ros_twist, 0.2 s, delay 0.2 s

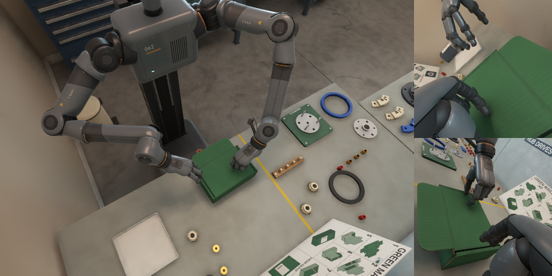R 499 -138 999, 3 7 -100, 67 74 7, 90, tips 17 -7 123, 28 97 126, 6 102 124, -17 101 121. L 574 87 954, 11 -1 -99, -12 99 -2, 21, tips 17 -20 124, 26 -72 125, 6 -44 75, -13 -40 67. Base. Camera 814 -245 1892, -40 25 -88, 51 86 2

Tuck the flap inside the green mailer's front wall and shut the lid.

right_twist: {linear: {x: -0.007, y: 0.111, z: -0.006}, angular: {x: -0.07, y: 0.08, z: -0.56}}
right_gripper: {position: 0.080}
right_thumb: {thumb_x: 0.004, thumb_y: 0.019, thumb_z: 0.003}
right_index: {index_x: -0.001, index_y: -0.013, index_z: 0.002}
right_middle: {middle_x: 0.000, middle_y: -0.019, middle_z: 0.000}
right_ring: {ring_x: 0.001, ring_y: -0.019, ring_z: 0.001}
left_twist: {linear: {x: 0.000, y: 0.000, z: 0.000}, angular: {x: 0.00, y: 0.00, z: 0.00}}
left_gripper: {position: 0.023}
left_thumb: {thumb_x: -0.001, thumb_y: -0.008, thumb_z: -0.002}
left_index: {index_x: 0.000, index_y: 0.000, index_z: 0.000}
left_middle: {middle_x: 0.000, middle_y: 0.000, middle_z: 0.000}
left_ring: {ring_x: 0.000, ring_y: 0.000, ring_z: 0.000}
cmd_vel: {linear: {x: 0.000, y: 0.000}, angular: {z: 0.00}}
